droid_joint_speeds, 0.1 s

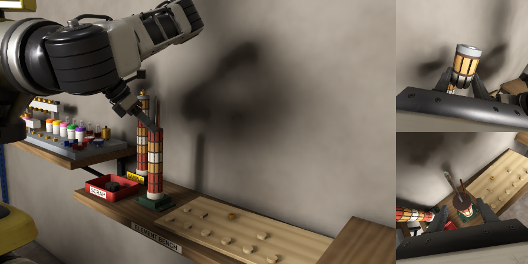R joints 109 2 -114 103 -105 94 -43, 449 -37 252, 53 -41 -74, -61 -79 0, 66. L joints 19 25 5 123 68 -55 -20, 509 172 401, 75 -66 0, -66 -75 0, 44. Torso joints 406. Base. Camera -305 -626 442, 85 48 -21, 50 -87 3

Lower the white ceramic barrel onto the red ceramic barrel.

[0.19, -0.03, 0.25, 0.23, 0.26, 0.23, 0.15, 0.40, 0.05, -0.05, -0.14, 0.04, -0.10, -0.02, 0.08, 0.69, 0.000, 0.000, 0.000, 0.00]
